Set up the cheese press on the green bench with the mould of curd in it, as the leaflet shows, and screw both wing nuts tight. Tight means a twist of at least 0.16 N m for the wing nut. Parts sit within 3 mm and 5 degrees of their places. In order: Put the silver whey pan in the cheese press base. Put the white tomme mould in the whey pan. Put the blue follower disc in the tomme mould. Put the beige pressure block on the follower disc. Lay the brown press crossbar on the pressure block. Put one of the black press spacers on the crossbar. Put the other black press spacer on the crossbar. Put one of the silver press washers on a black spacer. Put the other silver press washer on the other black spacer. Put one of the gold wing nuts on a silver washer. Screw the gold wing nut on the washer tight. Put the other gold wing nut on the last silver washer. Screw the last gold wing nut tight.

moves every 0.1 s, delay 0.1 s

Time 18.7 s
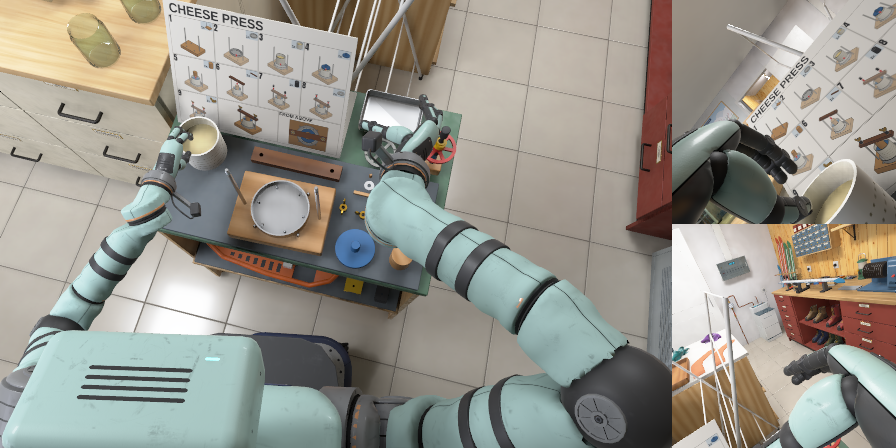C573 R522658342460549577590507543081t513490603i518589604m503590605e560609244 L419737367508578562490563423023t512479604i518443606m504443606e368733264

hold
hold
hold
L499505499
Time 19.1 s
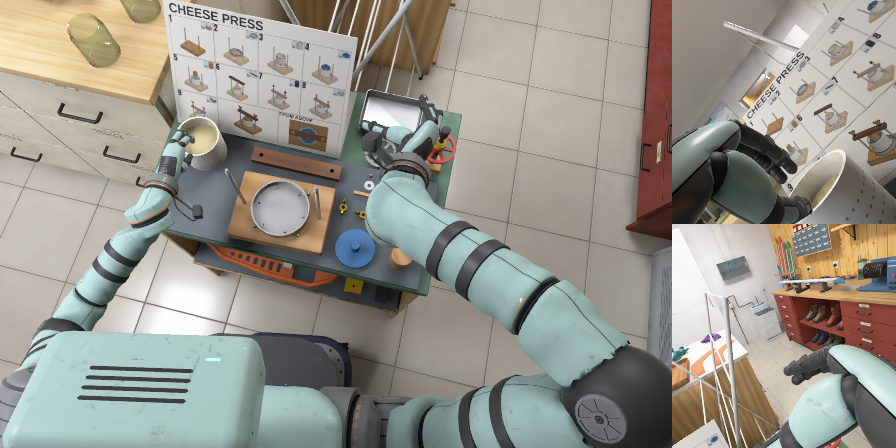C573 R522658342460549577590507543081t513490603i518589604m503590605e560609245 L419738367508578562490563423023t512479604i518443606m504443606e368734264

L499513499
L500516498
L500517498t500497500i499504500m500504500
L500515499t500494500i499506500m500506500
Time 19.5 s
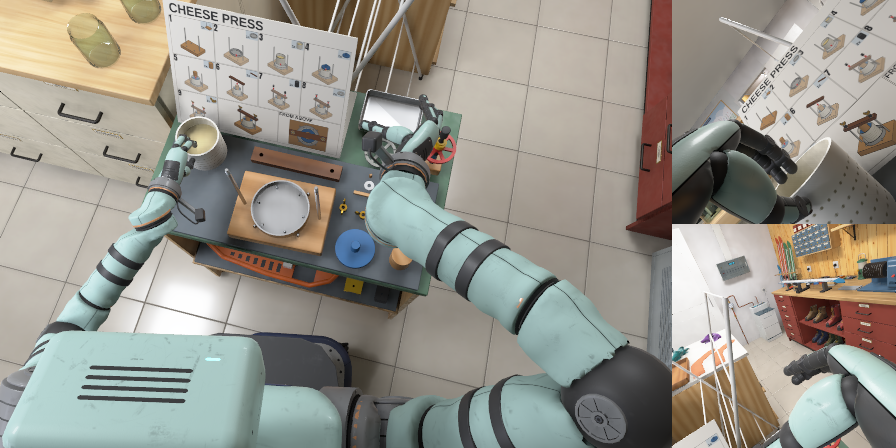C573 R522658342460549577590507543081t513490603i518589604m503590605e560609245 L419746367508578562490563423022t513478604i518444606m504443606e370735262

L500511499i500506500m500506500e502501498
L500505499t500495500i500506500m500506500
Lt500501500i500506500m500506500
Li500506500m500506500
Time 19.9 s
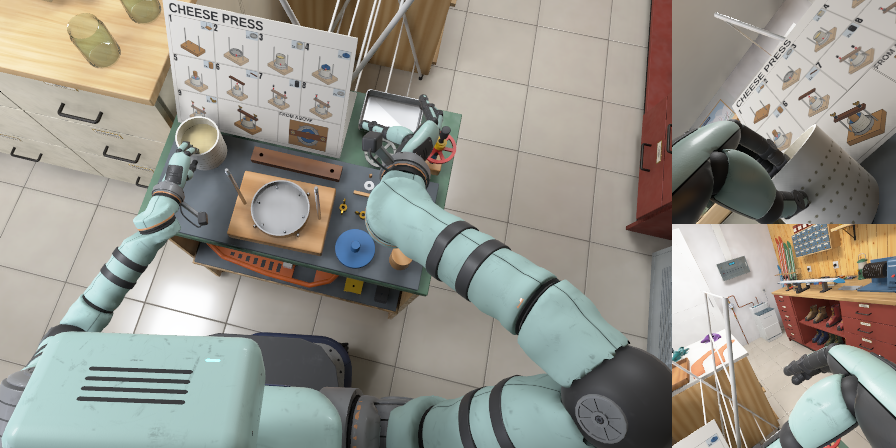C573 R522658342460549577590507543081t513490603i518589604m503590605e560609245 L419749367508578562490563423009t513473605i518451606m504451606e370736261

Li500502499m500506499
L500499499t500496499i500505498m500501499
Lt501490497i499508497m500502498
Lt502484495i499511496m500503497
Lt502484495i499512495m500505497
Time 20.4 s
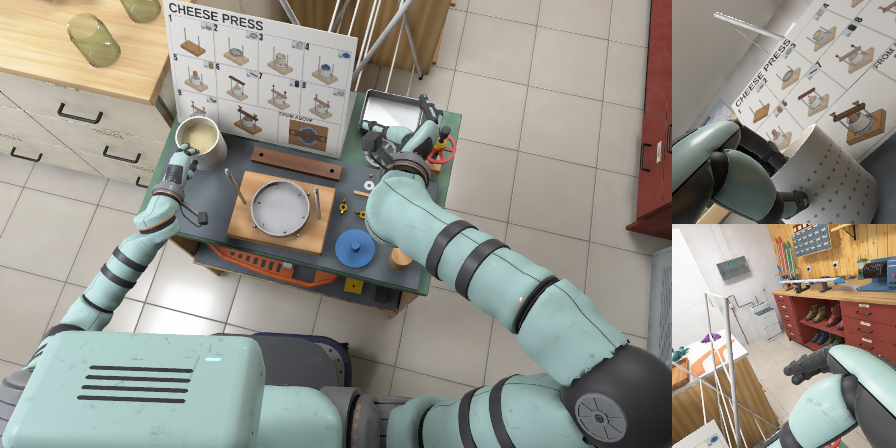C573 R522658342460549577590507543081t513490603i518589604m503590605e560609245 L419749367508578562490563423005t513472604i518454605m504455605e370736261

Lm500504498
Lt501486495i499510496
Li500509497
Li500508497
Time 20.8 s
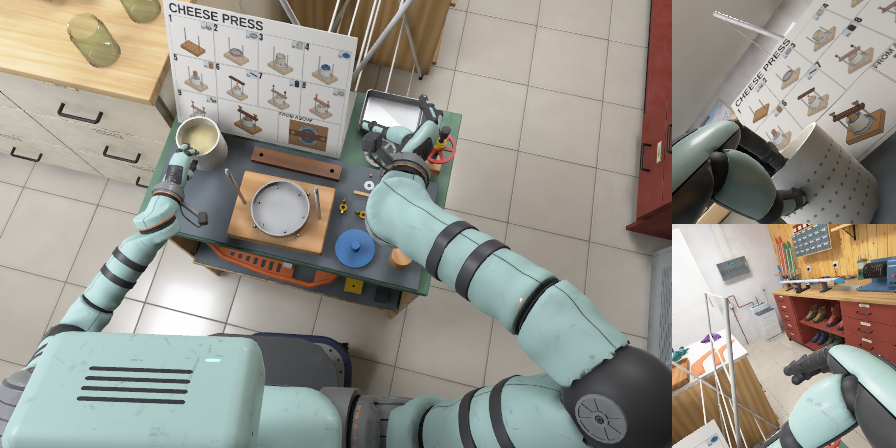C573 R522658342460549577590507543081t513490603i518589604m503590605e560609245 L419749367508578562490562422003t512471604i517456605m503456604e370736261

L500497499
L500490499
L501479500
L507465501
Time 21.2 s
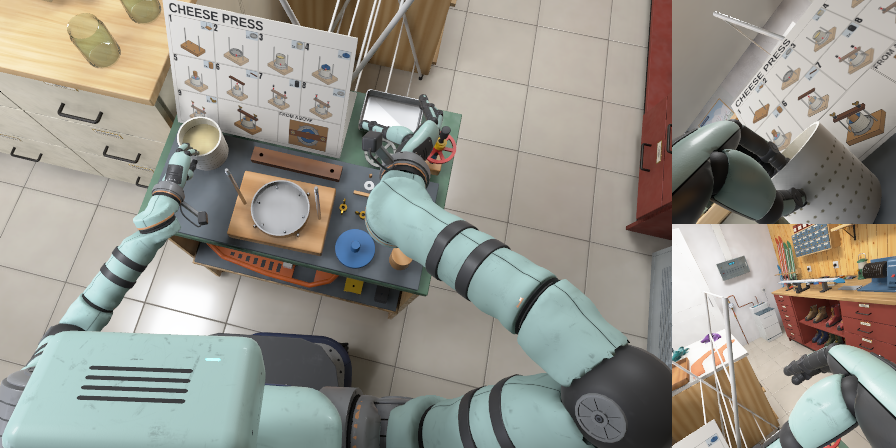C573 R522658342460549577590507543081t513490603i518589604m503590605e560609245 L419747367508578561490562422003t511472604i518456605m503455605e369735262

L513453500502499500500
L519449499t505485495e510495522
L525449498501499500500e516495526
L529451495e524497525
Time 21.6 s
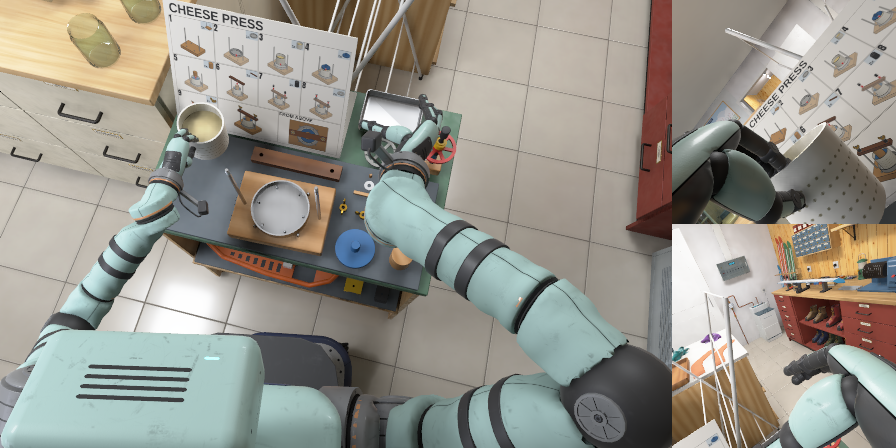C573 R522658342460549577590507542081t513490603i518589604m503590605e560609244 L425728367507578562491563423003t511472604i518457604m503455605e374733271

L532453490e531499523
L535460483501499500500e536502517
L538467476e540504511
L540474470501499500500e540505505
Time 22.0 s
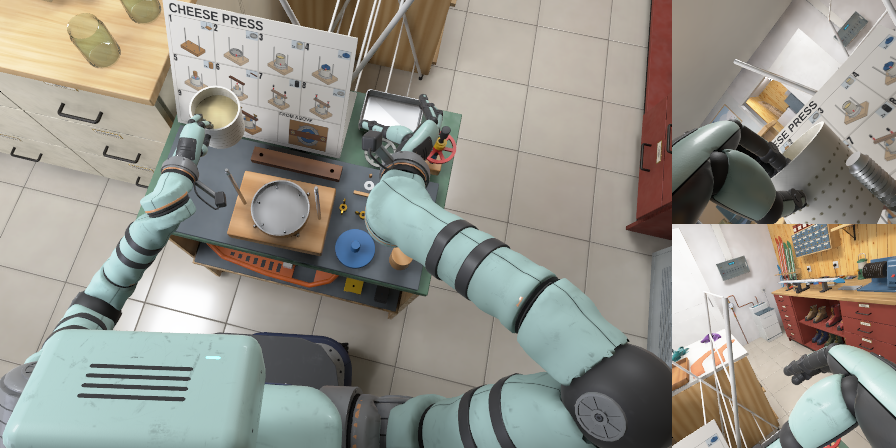C573 R522658342460549577590507542081t513490603i518589604m503590605e560609244 L442709360507578562492563422003t511472604i518457604m503455605e390733279

L540481466e530501506
L536487466e517495510
L530492469501499500500e510493512
L522498476e505494509
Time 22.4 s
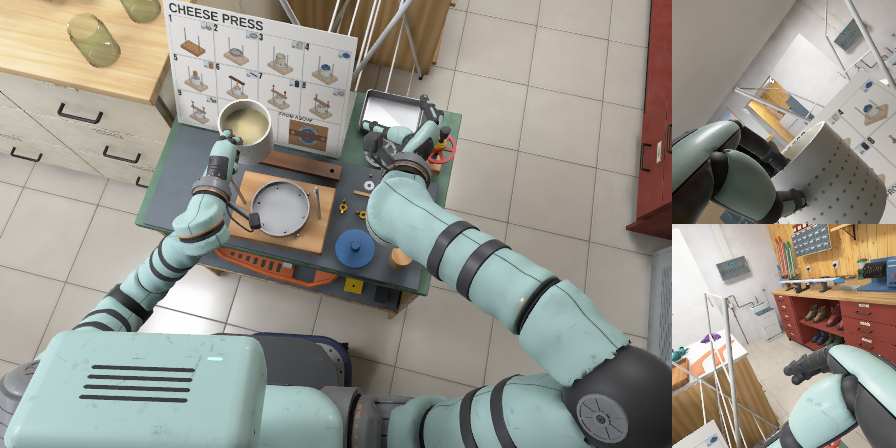C573 R522658342460549577590507542081t513490603i518589604m503590605e560609244 L456703348506578563492563423003t511472604i518457604m503455605e400732282

L515503480e502498503
L512512474e501506492
L512522467e500513481
L512532466501499499500e496515476
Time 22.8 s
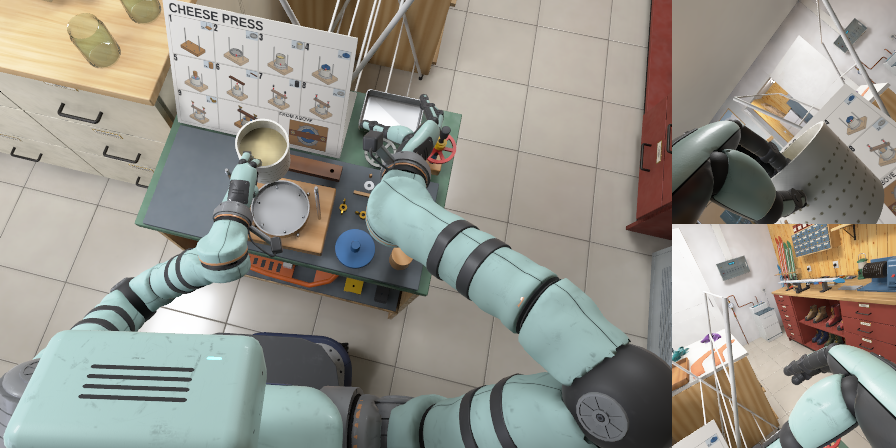C573 R522658342460549577590507543081t513490603i518589604m503590605e560609244 L464708337505577563493563423003t511472604i518457604m503455605e401735279

L511539470e491513476
L508543479e487510481
L504541488t505484495m500506497e486506485
L501531494500500500500e490505487
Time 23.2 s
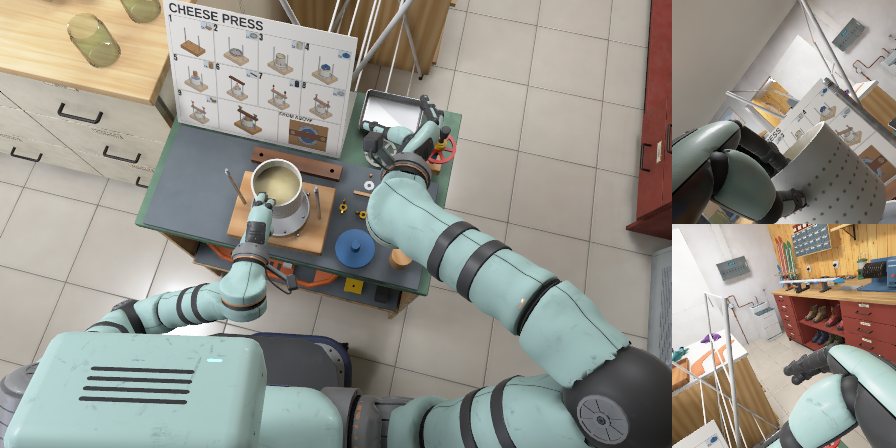C573 R522658342460549577590507543081t513490603i518589604m503590605e560609245 L468726326505577564494564423003t511472604i518457604m503455605e396739270

L499519497
L499508498
hold
hold
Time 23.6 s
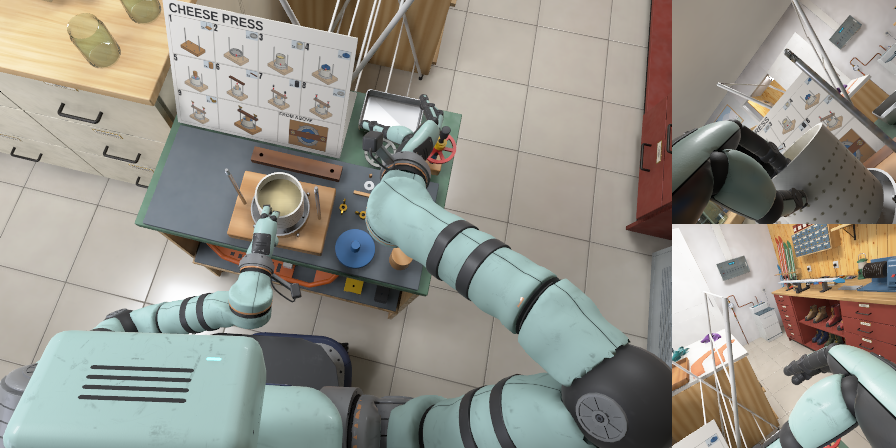C573 R522658342460549577590507543081t513490603i518589604m503590605e560609245 L468734325505577563494564423003t512472604i518457604m503456605e395740267

hold
L497497499501500498500
L494497500500500497500
L494497500500500497500
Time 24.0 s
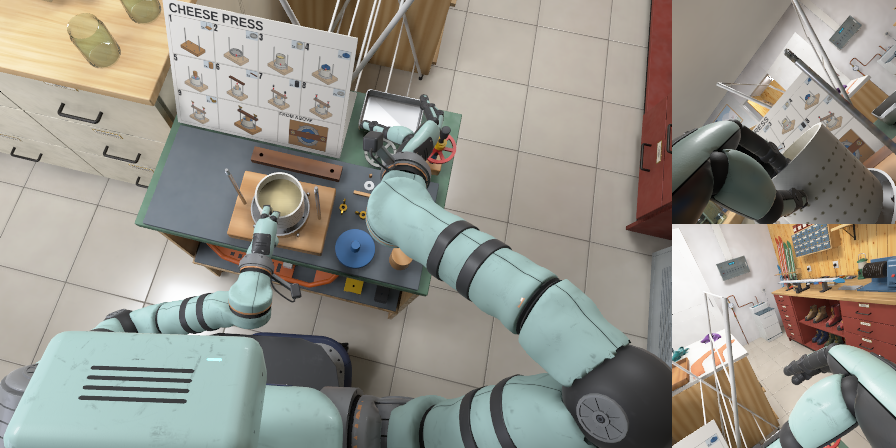C573 R522658342460549577590507543081t513490603i518589604m503590605e560609245 L468734325506577563495563423003t512472604i518457604m503456605e393740267

L496498499
L498503499
L499508499
L499510499
